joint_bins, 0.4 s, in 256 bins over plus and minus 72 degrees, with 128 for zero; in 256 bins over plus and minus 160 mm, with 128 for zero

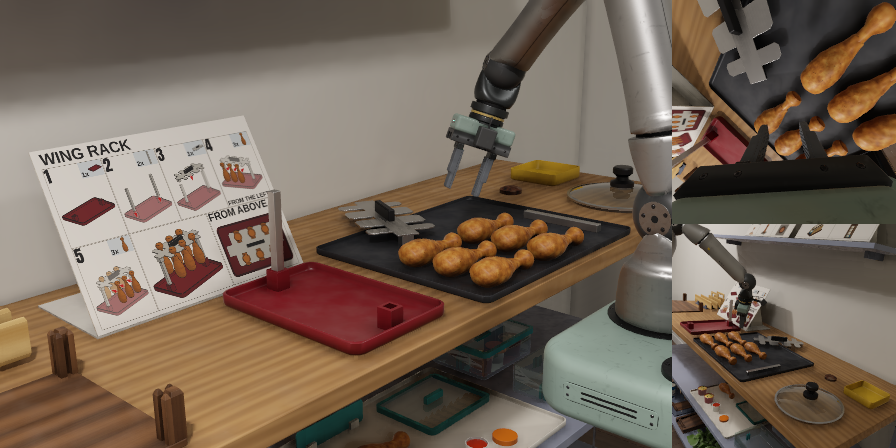R joints 8 13 -15 117 30 53 0, 468 -83 134, 17 31 -94, -63 -70 -34, 43. Torso joints 489. Camera -421 1143 514, 68 -68 -29, -71 -70 -3

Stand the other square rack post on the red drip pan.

142 123 124 137 129 114 84 101 128
